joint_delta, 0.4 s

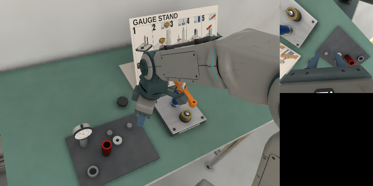R joints -12 14 -36 123 11 46 130, 425 -135 973, 0 0 -100, -32 95 0, 50. Torso joints 502. Base. Camera 280 222 1537, 28 -58 -77, -80 -58 15

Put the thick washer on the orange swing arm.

R481564583519542416399500 B500500500
